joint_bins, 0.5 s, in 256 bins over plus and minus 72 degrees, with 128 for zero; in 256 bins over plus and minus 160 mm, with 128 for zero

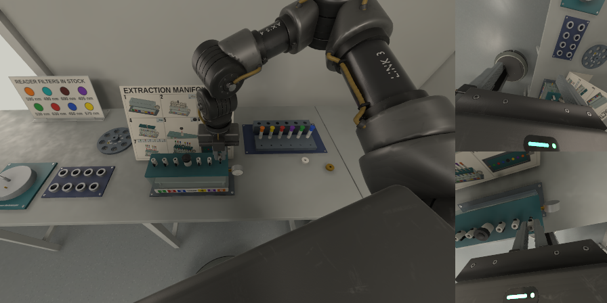R joints 110 18 -110 119 -69 10 29, 442 -126 172, 0 0 -100, -34 -94 0, 13. L joints 156 48 -139 112 -83 38 -156, 420 420 380, -1 0 -100, 92 -39 0, 110. Torso joints 773. Base. Head -21 52. Camera 120 -27 622, 57 -22 -79, -36 -93 0

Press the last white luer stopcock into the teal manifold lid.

123 127 126 127 129 123 127 0 128 128 128 128 128 128 128 255 128 128 128 128 128 128
